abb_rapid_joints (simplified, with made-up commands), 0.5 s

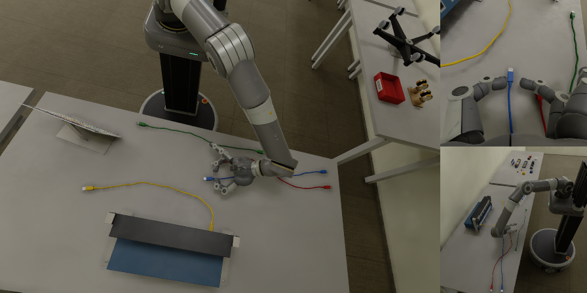R joints -30 74 23 66 158 -107 93, 570 257 41, 6 -73 -68, -98 -16 9, 22, tips 0 -24 158, 30 124 157, 0 22 160, -30 123 159. Torso joints 768. Base. Camera 801 164 820, -42 12 -90, -11 98 18
MoveAbsJ [-30.2,73.7,23.1,66.2,157.5,-106.7,93.0], v10, fine, tool0;
g_MoveTo 22.4;
Set_thumb [0.0,-23.9,158.0];
Set_index [30.3,124.4,156.8];
Set_middle [0.0,21.7,159.9];
Set_ring [-30.3,122.7,158.8];
Set_torso [767.8];
Set_base [0.0,0.0,0.0];

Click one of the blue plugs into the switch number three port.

MoveAbsJ [-29.3,76.6,22.7,65.3,155.5,-104.4,91.3], v80, fine, tool0;
g_MoveTo 22.5;
Set_thumb [0.0,-24.4,157.9];
Set_index [30.3,124.6,156.5];
Set_middle [0.0,22.2,160.0];
Set_ring [-30.3,124.7,157.1];
Set_base [0.1,0.0,0.0];
